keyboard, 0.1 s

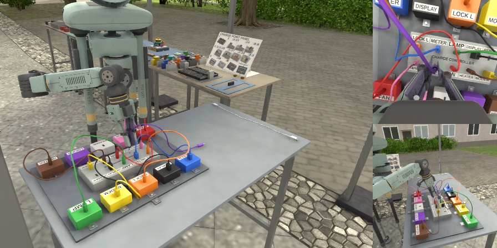R -191 529 868, 21 96 -17, -62 0 -78, 11. Base. Camera 628, 2 46 89, 100 -3 0

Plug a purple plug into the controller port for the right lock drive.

> f1 x9
